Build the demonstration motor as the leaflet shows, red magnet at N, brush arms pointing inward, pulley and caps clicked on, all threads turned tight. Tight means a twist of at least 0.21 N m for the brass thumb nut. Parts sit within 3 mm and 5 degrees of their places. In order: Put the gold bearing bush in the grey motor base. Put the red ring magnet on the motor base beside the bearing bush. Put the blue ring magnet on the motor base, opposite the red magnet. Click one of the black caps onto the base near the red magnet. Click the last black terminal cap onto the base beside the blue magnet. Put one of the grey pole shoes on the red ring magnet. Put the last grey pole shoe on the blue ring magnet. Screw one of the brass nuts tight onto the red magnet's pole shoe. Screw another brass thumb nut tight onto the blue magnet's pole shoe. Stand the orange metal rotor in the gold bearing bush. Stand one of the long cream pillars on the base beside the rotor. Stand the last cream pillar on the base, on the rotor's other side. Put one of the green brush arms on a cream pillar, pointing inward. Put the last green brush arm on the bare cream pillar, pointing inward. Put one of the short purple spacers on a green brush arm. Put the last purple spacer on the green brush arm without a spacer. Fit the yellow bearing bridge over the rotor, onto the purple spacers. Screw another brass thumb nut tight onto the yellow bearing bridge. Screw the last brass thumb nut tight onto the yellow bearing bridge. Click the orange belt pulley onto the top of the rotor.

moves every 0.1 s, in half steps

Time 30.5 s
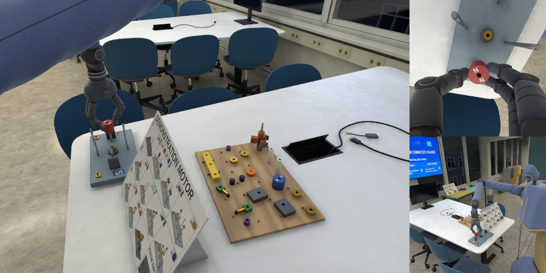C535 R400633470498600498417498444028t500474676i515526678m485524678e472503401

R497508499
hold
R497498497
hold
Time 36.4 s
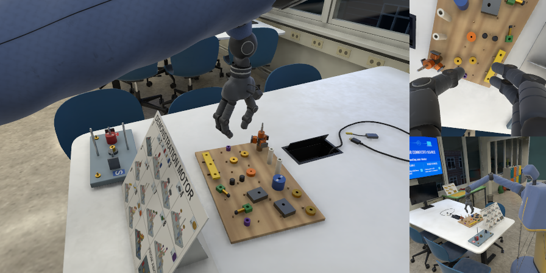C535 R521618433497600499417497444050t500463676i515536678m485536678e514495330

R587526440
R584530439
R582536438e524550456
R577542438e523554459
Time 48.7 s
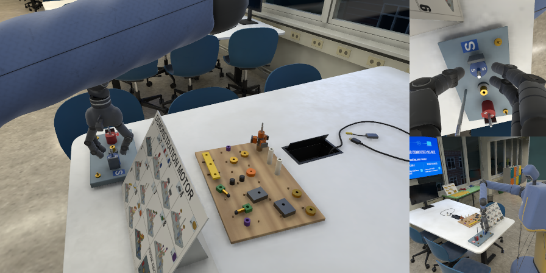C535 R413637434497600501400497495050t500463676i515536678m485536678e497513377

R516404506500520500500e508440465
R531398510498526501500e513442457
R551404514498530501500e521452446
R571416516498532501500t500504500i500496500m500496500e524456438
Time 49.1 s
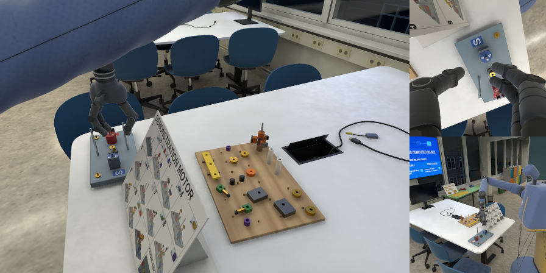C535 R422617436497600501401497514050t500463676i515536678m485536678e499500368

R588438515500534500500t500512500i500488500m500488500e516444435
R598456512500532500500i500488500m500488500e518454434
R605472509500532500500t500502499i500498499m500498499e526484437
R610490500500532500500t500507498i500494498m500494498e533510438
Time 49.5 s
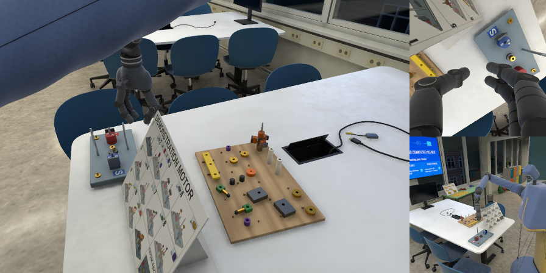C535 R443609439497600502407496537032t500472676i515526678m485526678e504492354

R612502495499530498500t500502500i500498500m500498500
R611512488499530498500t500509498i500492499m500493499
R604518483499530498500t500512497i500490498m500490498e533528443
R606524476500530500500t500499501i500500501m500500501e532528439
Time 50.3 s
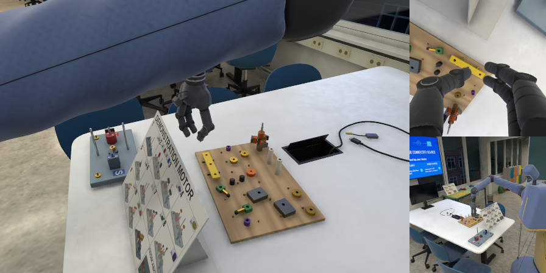C535 R488620429497600503432496573024t500476676i515522678m485522678e517503328

R590546452499530498500e523538441
R587546449502530499500e520534438
R581550445502532499500e519538436
R572554447502532499500e516542444
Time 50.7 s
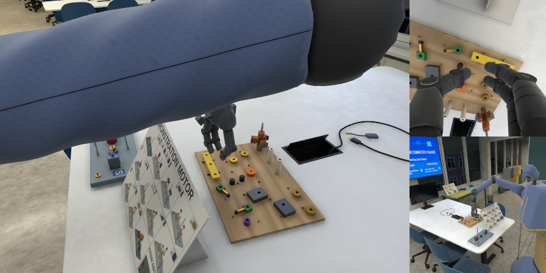C535 R506631418497600503450496587024t500476676i515522678m485522678e521510315

R559556451499530498500e516550449
R543550460501526497500e512550464
R526542475501518497500
R513534485500512500500
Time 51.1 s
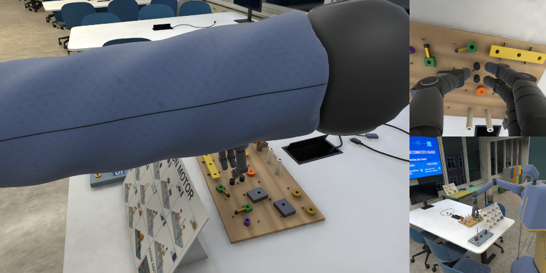C535 R515642411498600503465496594024t500476676i515522678m485522678e524519307

R502518495500506500500
hold
hold
hold
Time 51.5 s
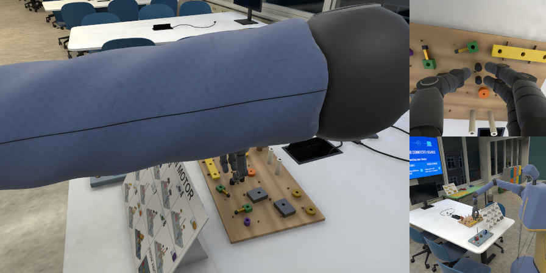C535 R515644411498600503467496594024t500476676i515522678m485522678e524520307

hold
R500510500
R500524500
R500532500
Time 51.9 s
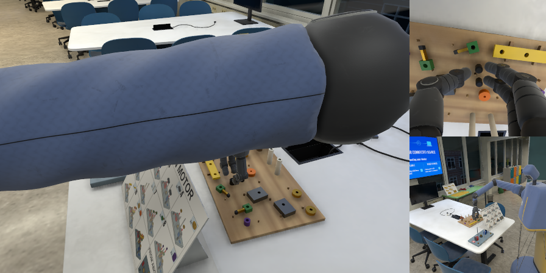C535 R515648411498600503467496594024t500476676i515522678m485522678e524522307

R498530501t500503500i500495500m500495500
R497526499t500504500
R497518499t500504500i500494500m500494500
R497506499t500504501i500494500m500494500
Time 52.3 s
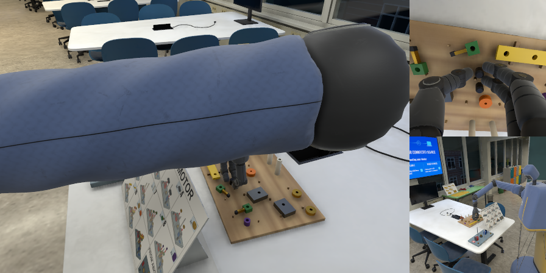C535 R515653411498600503467496594015t500480676i515517678m485517678e524524308

Rt500504501i500494500m500494500
Rt500505500i500494500m500494500
Rt500506500i500494500m500494500
Rt500501500i500494500m500497500
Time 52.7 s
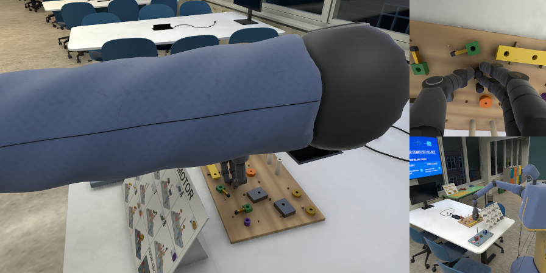C535 R515652411499600503467497594007t500482677i515511679m485512679e524524309

Rt500505498i500497498m500497498
Rt500509496i500494497m500494497
R497492499t500514494i500492496m500491496
R496478500i500492496
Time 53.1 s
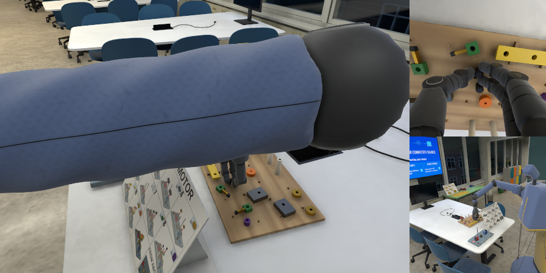C535 R515652411498600503467497594004t500484676i515511678m485511678e524524309

R492462506i500491496e498486501
R483452516e496476511
R466448536500498500500
R450450549500496500500
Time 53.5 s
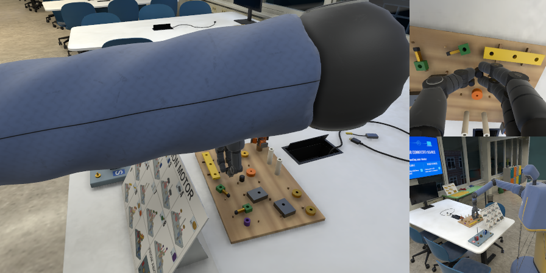C535 R511643416498600504466496594004t500484676i515510678m485511678e524520311

R434452561500496500500
R425454567500496500500e484474571
R417456569
R416460567500496500500
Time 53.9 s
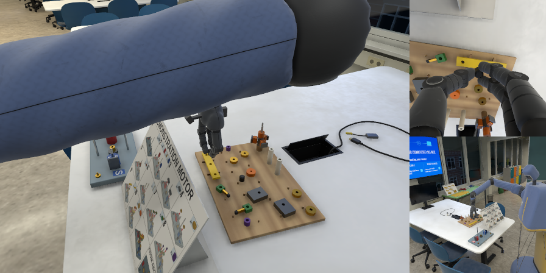C535 R496634430499600504464496593004t500484676i515510678m485511678e520514325

R411464565
R410468563500496500500e473482581
R407468560e471480580
R404468559500496500500e468482579
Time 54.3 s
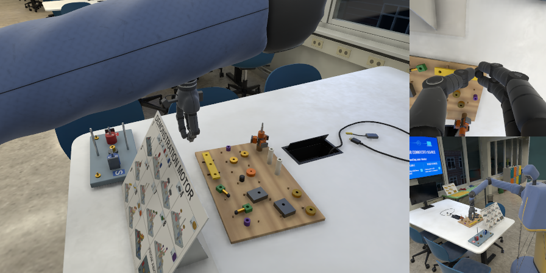C535 R477628443499600503462496592004t500484676i515510678m485511678e515510342

R404472555e468488574
R400474555501496502500e457470579
R398476551e450456578
R397476549500496500500e451466575
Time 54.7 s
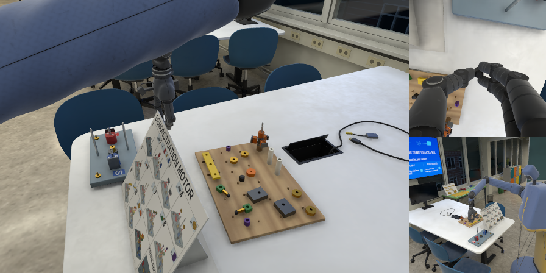C535 R457623455498600503460496591004t500484676i515510678m485511678e506503358

R397478545e456486571
R395484544500496500500e454494572
R393486540e451496571
R392488538501496502500e448498570
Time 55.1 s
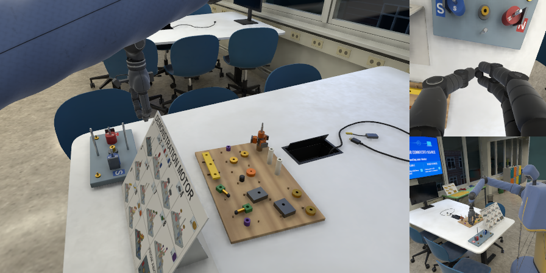C535 R435620464499600503458497590004t500484676i515510678m485511678e495500374

R391490535e448502568
R391494530501496502500e445504567
R392500528
R391506526502496499500
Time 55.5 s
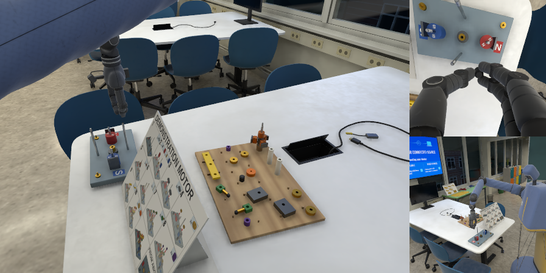C535 R413620471498600503455496589004t500484676i515510678m485511678e483499388

R389514522e440516565
R388524516500496500500e437520564
R396538513501496502500e442532560
R409552509501496502500e448544555
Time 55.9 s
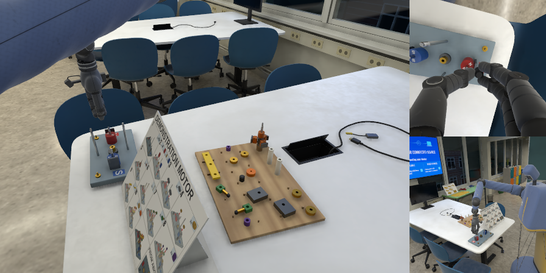C535 R391626474498600503453497588004t500484676i515510678m485511678e470503402

R434562504e461550544
R457562502502498499500e475546531
R475554498e487540519
R488540499501498502500e494534511
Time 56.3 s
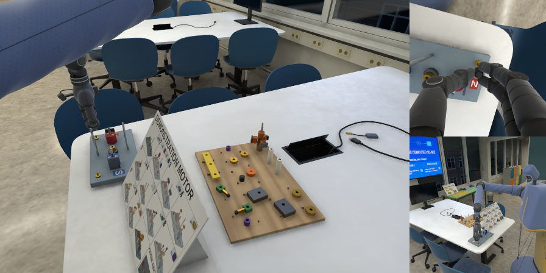C535 R383639475499600503452497588004t500484676i515510678m485511678e463511410

R495522498
hold
R497498499502500499500
hold
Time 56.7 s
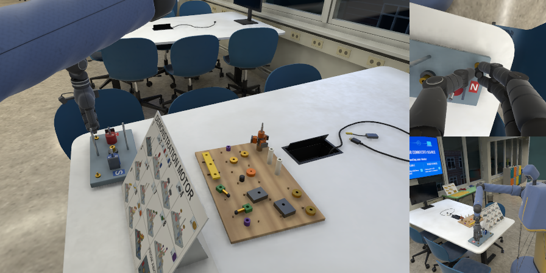C535 R383641475498600503451496587004t500484676i515510678m485511678e463514410

hold
R497506499
R497516499502500499500
R497520499504500498500t500511496m500491496
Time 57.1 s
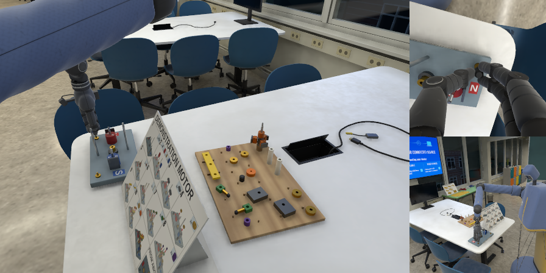C535 R383643475498600504451496587004t500484676i515510678m485511678e463515410

R497516497
R497510497
R497508499
R498506501
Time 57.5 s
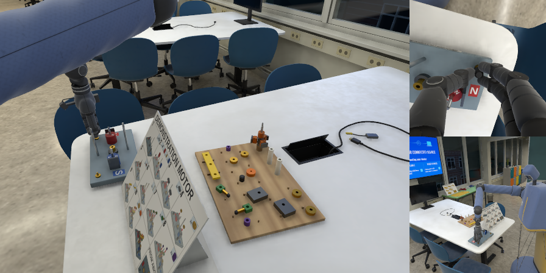C535 R383646475499600505451495587004t500484676i515510678m485510678e463517411

R497506499
hold
hold
hold
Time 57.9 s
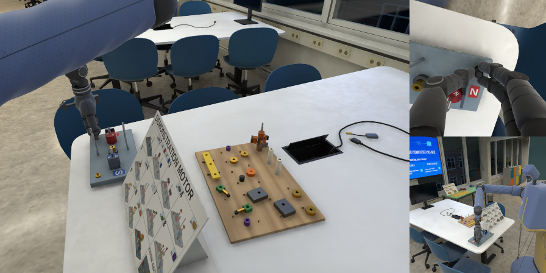C535 R383647474499600505451495587004t500484676i515510678m485510678e463517411

R498504501497500499500t500517493i500486494m500487495
R498508501496500502500t500521490i500483492m500483493
R497510499t500522489m500483492
R499510498i500483492
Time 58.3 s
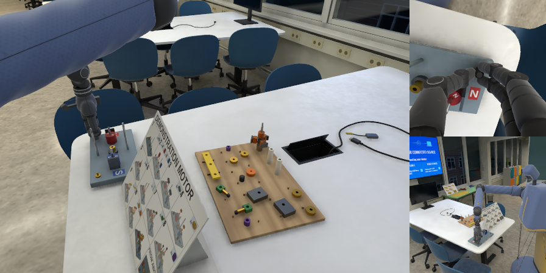C535 R383648475498600503451496587002t500485676i515510678m485510678e463519411

R497510499
R497510499
R497510499
R497508499
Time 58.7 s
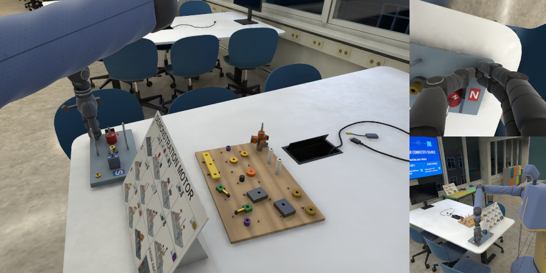C535 R383649475498600504451496587001t500486676i515509677m485510677e463520411

R497502499
R497498499
R496494500e495494503
R496490500
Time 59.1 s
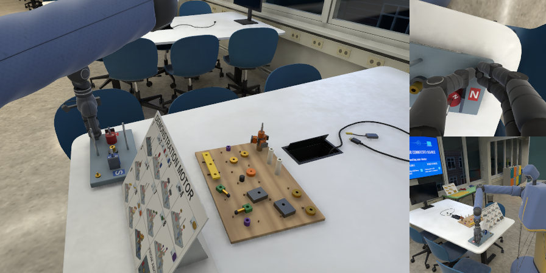C535 R383649475498600503451496587001t500485676i515509677m485510677e463519411

R496490500
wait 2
Rt500511496i500492497m500491497
Rt500499500i500499500m500499500
Rt500499500i500501500m500501500
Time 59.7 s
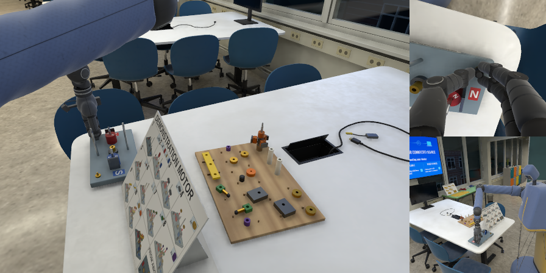C535 R383649475498600503451496587004t500483677i515510678m485511678e463518411

Rt500498499i500502499m500502499
Rt500497499i500503499m500503499
R497494499t500493499i500511499m500510499
Rt500491500i500512500m500512499
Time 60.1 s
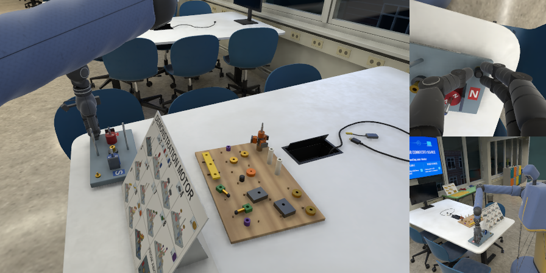C535 R383648475498600504451496587016t500478676i515517677m485517677e463518411

Rt500495501i500509501m500511500
Rt500499501m500504501
Rm500500501
hold
hold
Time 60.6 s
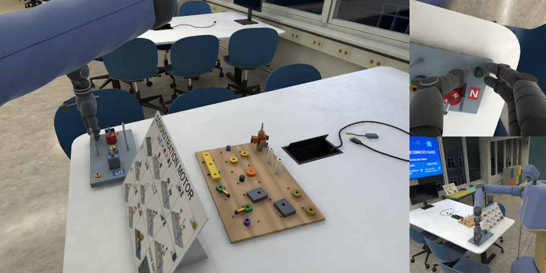C535 R383648475498600504451496587026t500475677i515523678m485524678e463518411

R497488499
R497470499
R502448499
R508430498
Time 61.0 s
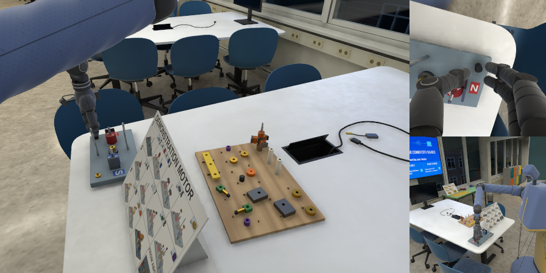C535 R384641475498600504451496587025t500475677i515523678m485523678e463515410

R525420497497498499500e516452477
R552422498497496499500e530446464
R575430496e546450451
R591446491500496500500
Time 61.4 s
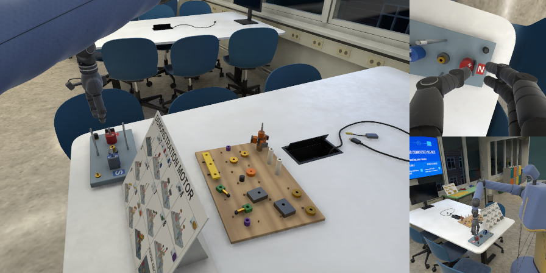C535 R396626474498600503450496586025t500475677i515523678m485523678e470504402

R601462489
R605474485
R606482482499496498500e557488441
R606488478e554490440
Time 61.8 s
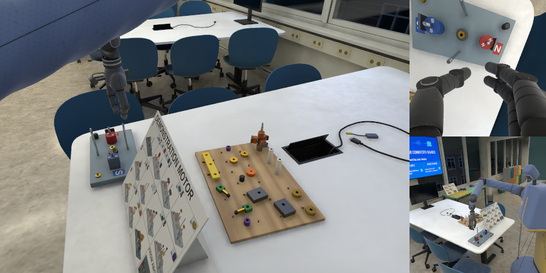C535 R418621471498600503447496585025t500475677i515523678m485523678e483500389

R605494474499496498500e555496437
R605500469e553504438
R605502469500498500500e550504437
R604504468500496500500e548504436
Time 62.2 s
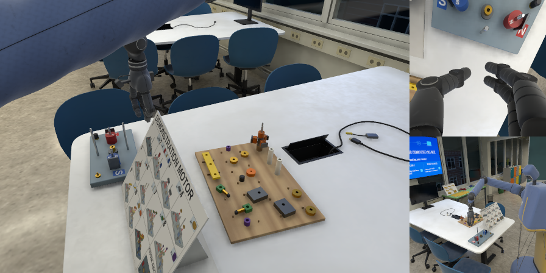C535 R441622464497600503445496584025t500475677i515523678m485523678e494499375

R602506464
R599508461499498498500
R598512459499498498500e540512440
R597512458499496498500e538510439
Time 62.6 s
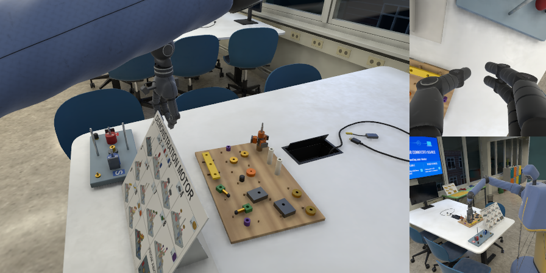C535 R462624456497600503444496582025t500475677i515523678m485523678e503501361

R597514453e538514434
R598516450499498498500e537518432
R596516449500498500500e532512435
R595516448500496500500
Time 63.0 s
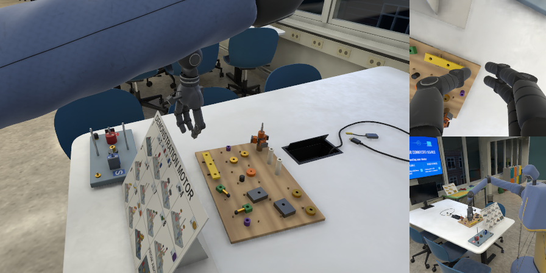C535 R483628446497600503442496581025t500475677i515523678m485523678e511503347

R591518445
R588520442499498498500
R589520439499498498500e524520438
R586522438501496497500e521512435
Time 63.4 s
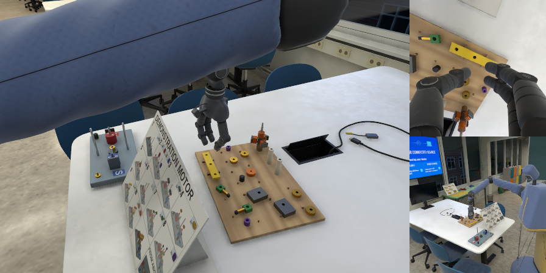C535 R502633434497600503440496580025t500475677i515523678m485523678e517507333

R585522435501496497500
R579526433
R573526438499498498500
R559526446499496498500e517540450
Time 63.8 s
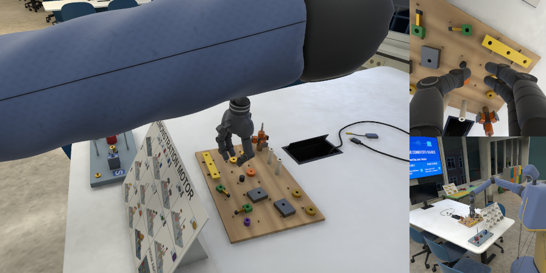C535 R519639421497600503438496578025t500475677i515523678m485523678e521510319

R543524458e514542463
R529524467
R515516480
R505504491
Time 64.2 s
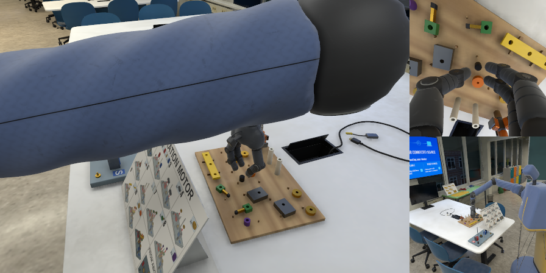C535 R524644415497600503437496578025t500475677i515523678m485523678e523516312

R499498498500500500500
hold
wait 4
R498496501
hold
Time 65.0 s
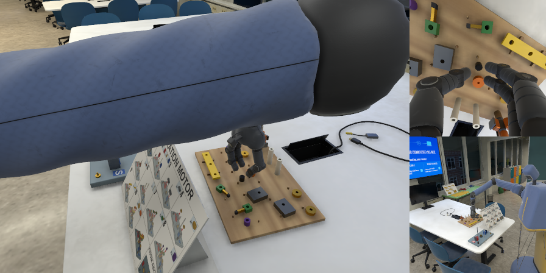C535 R525644415497600503437496578025t500475677i515523678m485523678e523516312

hold
R497496499
R497498499
R496508500
R496522500
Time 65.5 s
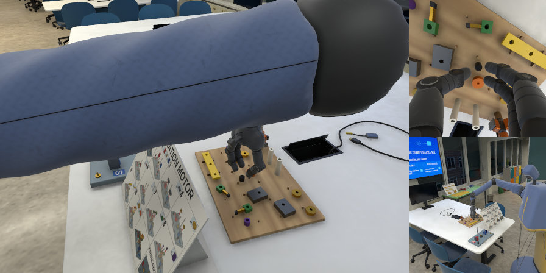C535 R524645415497600503437496578025t500475677i515523678m485523678e523517312

R496532500
R497534499t500504500i500496500m500496500
R497526499t500505500i500495500m500495500
R497518497t500505500i500495500m500495500
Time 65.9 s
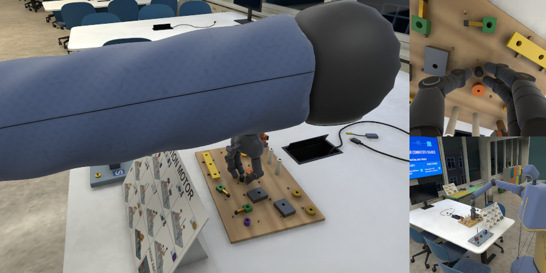C535 R524652415497600503437496578018t500479677i515520678m485520678e523520314

R497506499t500505500i500495500m500495500
R497500499t500505500i500495500m500495500
Rt500505500i500495500m500495500
Rt500505500i500495500m500495500
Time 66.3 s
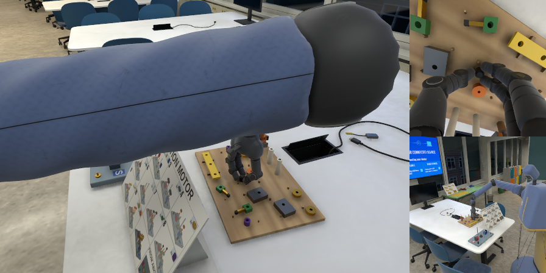C535 R524653415497600503437496578008t500484677i515514678m485515678e523521314

Rt500501500i500495500m500495500
Rt500502499i500498499m500498499
Rt500507497i500496498m500495498
R497490499t500512495i500493496m500493496
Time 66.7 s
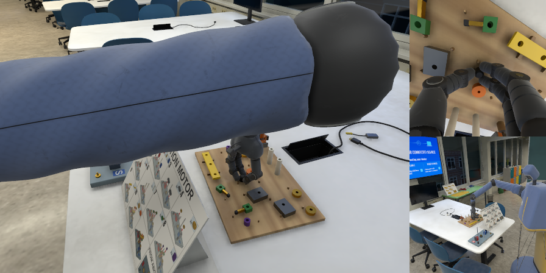C535 R524653415497600503437496578006t500485676i515512678m485513678e523521314

R496476502t500512495i500492497m500492497
R494458505m500491496e497480499
R487446510
R471438524m500490496
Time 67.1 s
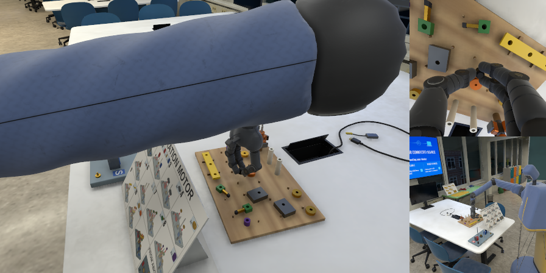C535 R523644417497600503437496578003t500486676i515510677m485513678e523517313

R456436542i500495498
R439438554
R425440563e484470560
R416446561e481470564
